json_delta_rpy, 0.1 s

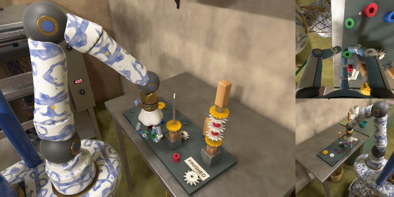R 372 -7 78, 0 1 -100, 91 -42 0, 23, tips 0 -19 145, 17 8 145, -19 9 145. Base. Camera 94 -488 661, 40 71 -58, 85 -52 -5

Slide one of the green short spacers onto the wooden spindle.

{"arm": {"position": {"x": 2.2, "y": -2.8, "z": 23.1}, "rotation": {"roll": 0.4, "pitch": -0.1, "yaw": 0.5}, "grip": 0.06}}
